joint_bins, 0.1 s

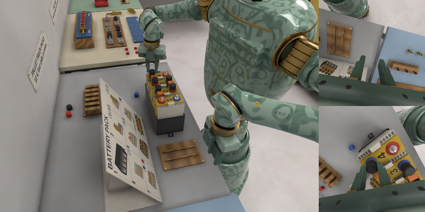R joints 66 52 -61 133 -150 133 150, 351 -213 200, 0 0 -100, -82 58 0, 26. L joints 119 70 -118 129 121 -96 77, 364 301 216, 0 0 -100, 17 99 0, 32. Torso joints 354. Base. Camera 675 588 772, -30 -67 -68, -91 40 1

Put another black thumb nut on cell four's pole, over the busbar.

129 128 127 128 129 127 122 83 128 128 128 128 128 128 128 74 128 128 128 128
